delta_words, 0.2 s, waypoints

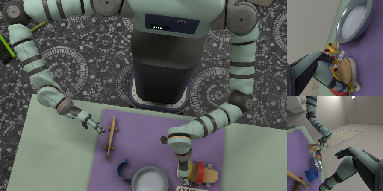R -181 1009 163, 42 71 -57, 72 -64 -27, 81, tips 13 -11 103, 18 89 104, 4 90 106. L 173 1112 17, 41 91 -6, 10 2 99, 74, tips 12 3 104, 18 -85 105, 3 -83 105. Base. Camera 1170, 0 96 28, 100 0 0

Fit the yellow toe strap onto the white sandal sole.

R right 1 tipaway 0t500500501i500500500m500500500 L down 9 near 1 tipleft 1 close 14t501479501i499515502m500505500 B501500501
